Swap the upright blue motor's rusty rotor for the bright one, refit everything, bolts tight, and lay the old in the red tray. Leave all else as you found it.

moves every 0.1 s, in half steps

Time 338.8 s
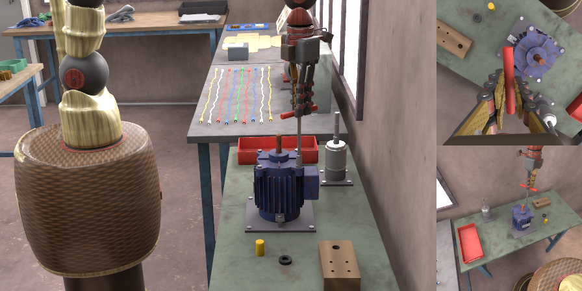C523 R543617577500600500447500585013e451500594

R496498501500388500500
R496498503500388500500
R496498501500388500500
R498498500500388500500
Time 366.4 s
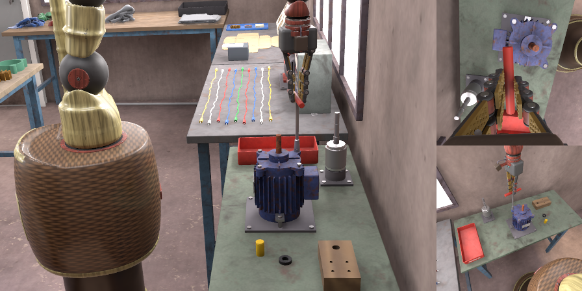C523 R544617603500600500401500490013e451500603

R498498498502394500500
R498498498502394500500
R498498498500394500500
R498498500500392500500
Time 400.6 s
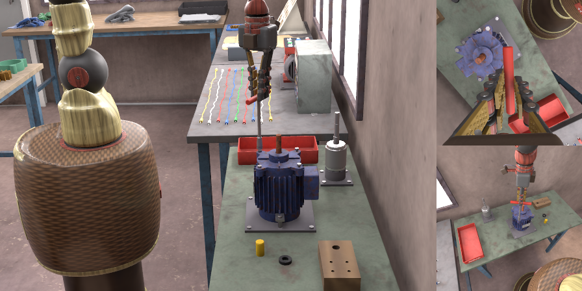C523 R519615604500600500417500556013e430491603

R498514498
hold
hold
R498498498500456498500
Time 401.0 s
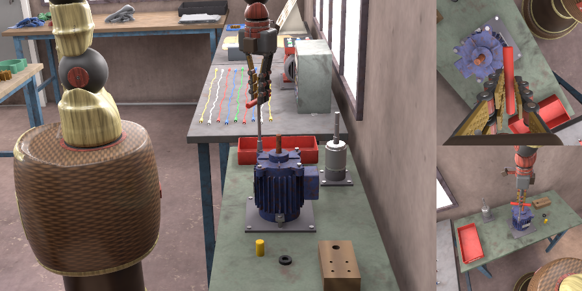C523 R519617604500600500417500555013e430492603

R498498500500414500500
R498498500500394500500
R498498498502394500500
R498498498502394500500
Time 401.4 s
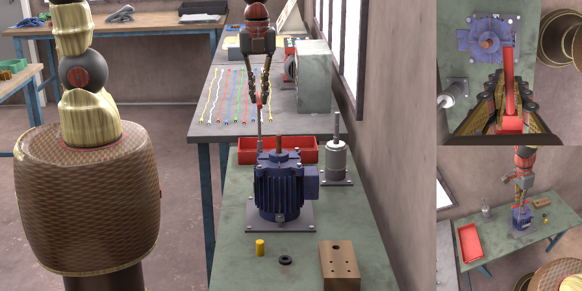C523 R519617604500600499400500499013e430492603

R498498498502394500500
R498498500500392500500
R498498500500392500500
R498498498500392500500
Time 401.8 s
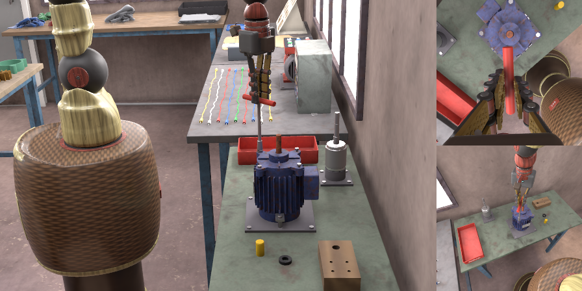C523 R519617604500600499437500422013e430492603

R498498498502394500500
R498498498502394500500
R500498498500394500500
R500498500500392500500
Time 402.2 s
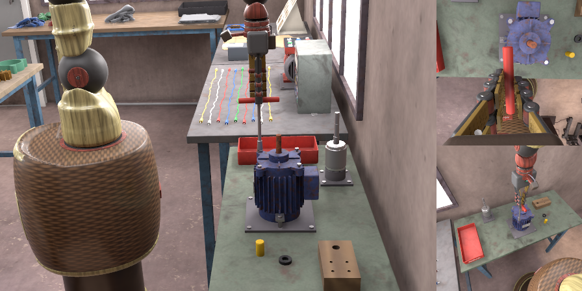C523 R519617604500600500500500400013e430492603

R498498500500392500500
R498498498500392500500
R498498498502394500500
R498498498502394500500
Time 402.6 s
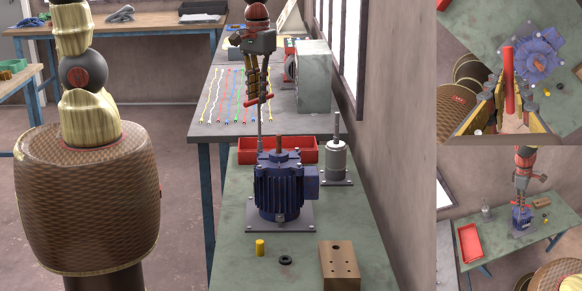C523 R519617604500600500571500429013e430492603

R498498500500394500500
R498498500500392498500
R498498500502392500500
R498498498502394500500
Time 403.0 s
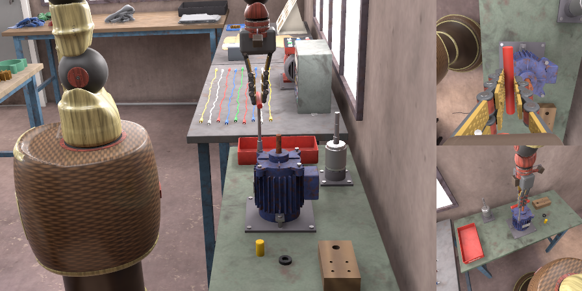C523 R519617604500600500600500510013e431492603

R498498498502394500500
R498498498502392498500
R498498500500392498500
R498498500500394498500
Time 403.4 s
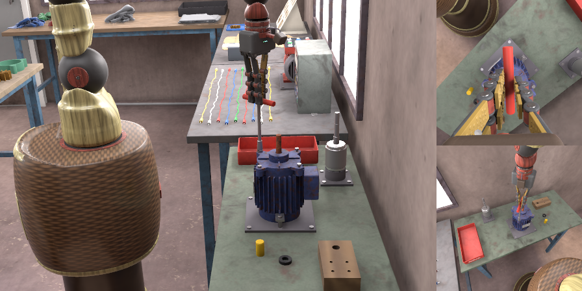C523 R519617604500600500564500577013e430492603

R498496500500400500500
R498486498502436500500
R498474498502484500500
R498476498500542500500
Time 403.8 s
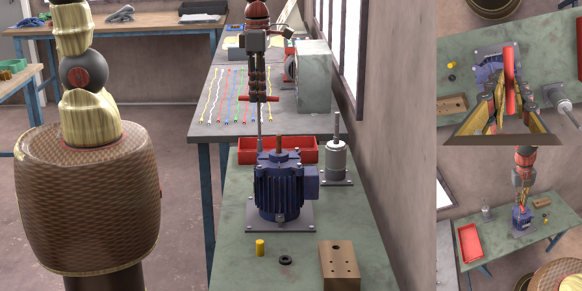C523 R519615604500600500523500597014e429492603

R498488498500586500500
R498498498500608500500
R498498498500612500500
R498496500498612500500
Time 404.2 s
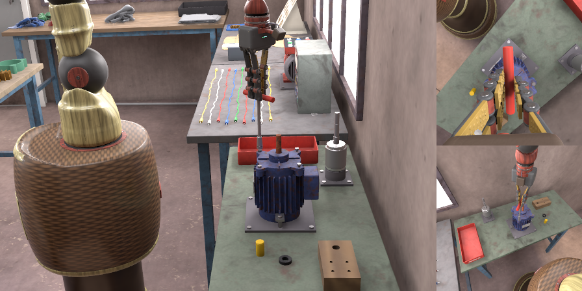C523 R519614604500600500581500559013e429491603

R498496500498612500500
R498496498500612500500
R498496498500612500500
R498496498500612500500
